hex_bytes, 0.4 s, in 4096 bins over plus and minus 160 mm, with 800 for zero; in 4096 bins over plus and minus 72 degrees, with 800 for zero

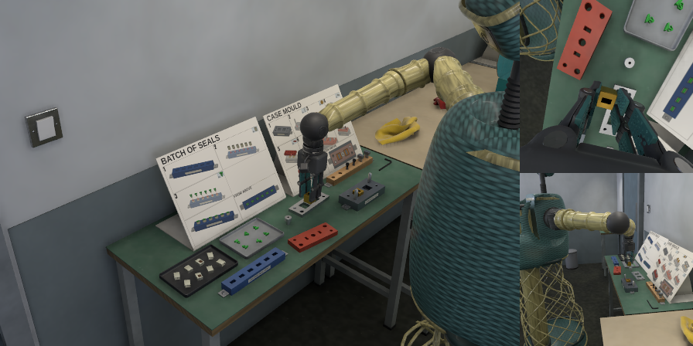R 163 951 1516, -1 100 0, -75 -1 66, 28. Base. Camera 1058, 0 50 86, 100 0 0

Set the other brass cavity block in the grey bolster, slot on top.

3606EA8038057FB813FFA800800800
